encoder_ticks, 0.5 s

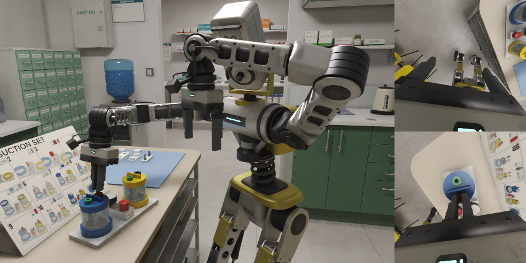R joints 87 25 -78 77 -99 89 22, 555 -97 151, 17 9 -98, 49 -87 0, 10. L joints 140 44 -109 106 128 -98 59, 360 182 333, 0 0 -100, 0 -100 0, 110. Torso joints 424. Base. Camera 715 728 520, -51 -82 -25, -85 53 -1
3042,2327,1156,2927,919,3064,2301,10,3645,2550,813,3253,3509,931,2715,110,424,0,0,2048

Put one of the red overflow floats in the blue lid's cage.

3030,2329,1150,2931,912,3052,2302,0,3645,2550,813,3253,3509,931,2715,110,424,0,0,2048
